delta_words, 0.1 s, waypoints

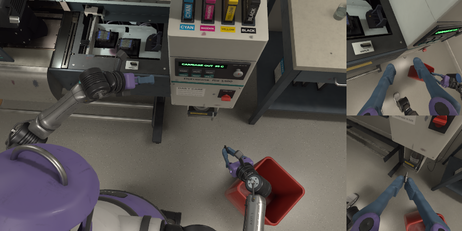R 203 1111 238, -36 61 71, 93 16 34, 4. L -114 845 430, 56 72 41, 83 -53 -20, 44. Camera 1873, -1 94 34, 100 2 0

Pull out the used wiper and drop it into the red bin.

R right 92 down 61 near 47 tipnear 1 cw 16 tipright 3 close 4 L left 32 up 34 away 31 tipaway 8 ccw 3 tipleft 14
